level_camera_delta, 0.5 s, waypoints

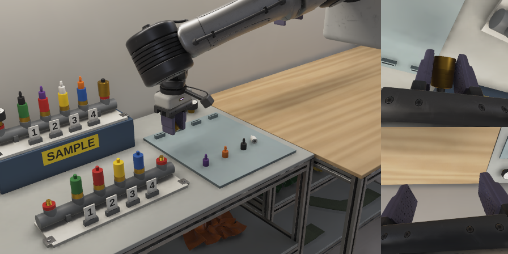R 310 371 1536, 0 100 0, -66 0 -75, 94. L -50 569 1162, -1 100 1, -63 0 -78, 31. Base. Camera 1428, 0 44 90, 100 1 0

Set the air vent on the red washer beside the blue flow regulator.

R500500500500500500500 L483491416540496551469 B500500500
